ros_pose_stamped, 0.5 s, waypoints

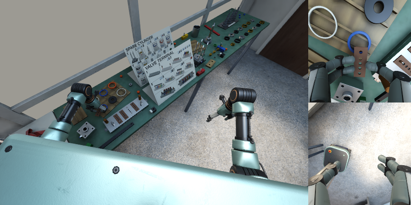R 459 -300 123, 0 0 -100, 35 -94 0, 88, tips 0 -53 146, 12 52 147, -12 52 147. L 420 429 52, 0 1 -100, -6 -100 -1, 22, tips 0 21 129, 12 -18 131, -12 -18 131. Base. Camera 119 13 788, 50 8 -86, 17 -99 0
right_pose: {position: {x: 0.4585, y: -0.3001, z: 0.1230}, orientation: {x: 0.984, y: 0.180, z: 0.000, w: 0.001}}
right_gripper: {position: 0.0880}
right_thumb: {thumb_x: 0.0000, thumb_y: -0.0534, thumb_z: 0.1458}
right_index: {index_x: 0.0115, index_y: 0.0516, index_z: 0.1467}
right_middle: {middle_x: -0.0115, middle_y: 0.0517, middle_z: 0.1469}
left_pose: {position: {x: 0.4196, y: 0.4294, z: 0.0518}, orientation: {x: -1.000, y: 0.029, z: -0.001, w: 0.006}}
left_gripper: {position: 0.0218}
left_thumb: {thumb_x: 0.0000, thumb_y: 0.0211, thumb_z: 0.1291}
left_index: {index_x: 0.0115, index_y: -0.0178, index_z: 0.1307}
left_middle: {middle_x: -0.0115, middle_y: -0.0178, middle_z: 0.1307}
base: {forward: 0.0000, left: 0.0000, turn_left: 0.000}

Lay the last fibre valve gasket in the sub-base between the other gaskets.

right_pose: {position: {x: 0.4585, y: -0.3007, z: 0.1228}, orientation: {x: 0.984, y: 0.180, z: -0.001, w: 0.000}}
right_gripper: {position: 0.0882}
right_thumb: {thumb_x: 0.0000, thumb_y: -0.0536, thumb_z: 0.1457}
right_index: {index_x: 0.0115, index_y: 0.0514, index_z: 0.1466}
right_middle: {middle_x: -0.0115, middle_y: 0.0515, middle_z: 0.1468}
left_pose: {position: {x: 0.4502, y: 0.2995, z: 0.0611}, orientation: {x: -0.962, y: -0.272, z: 0.003, w: 0.005}}
left_gripper: {position: 0.0071}
left_thumb: {thumb_x: 0.0000, thumb_y: 0.0183, thumb_z: 0.1277}
left_index: {index_x: 0.0115, index_y: -0.0155, index_z: 0.1297}
left_middle: {middle_x: -0.0115, middle_y: -0.0155, middle_z: 0.1297}
base: {forward: 0.0002, left: 0.0000, turn_left: 0.000}
